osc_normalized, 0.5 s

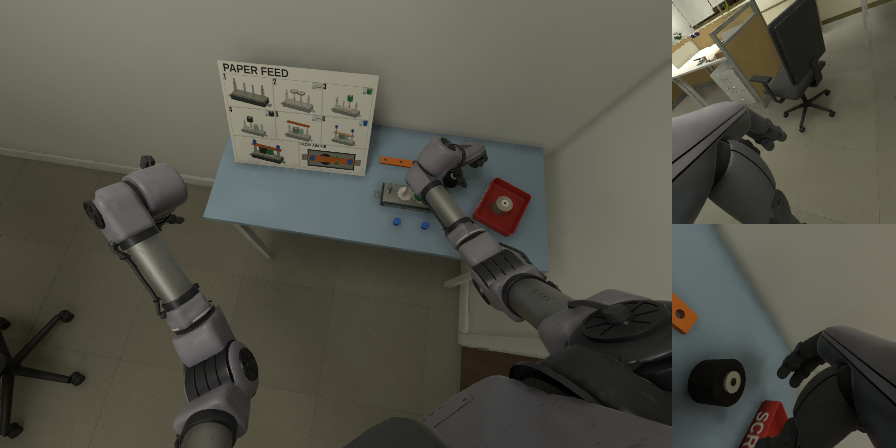R 370 -573 87, -53 -31 -79, 51 -86 0, 63, tips 15 8 124, 24 86 126, 5 85 126, -11 40 66, -27 37 60. L 578 219 239, 14 0 -99, -3 -100 0, 96, tips 15 12 123, 26 -105 124, 5 -106 125, -16 -106 122, -40 -102 103. Base. Camera 205 -27 887, 27 -16 -95, -51 -86 0

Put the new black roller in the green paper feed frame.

[0.152, 0.072, -0.091, 0.000, 0.000, 0.000, -0.31, 0.000, 0.000, 0.000, 0.000, 0.000, 0.000, 0.000, 0.000, 0.000, 0.000, 0.000, 0.000, 0.000, 0.000, 0.000, 0.000, 0.000, 0.000, 0.000, 0.000, 0.000, -1.00, 0.000, 0.000, 0.000, 0.000, 0.000, 0.000, 0.000, 0.000, 0.000, 0.000, 0.000, 0.000, 0.000, 0.000, 0.000, 0.000, 0.000, 0.000]
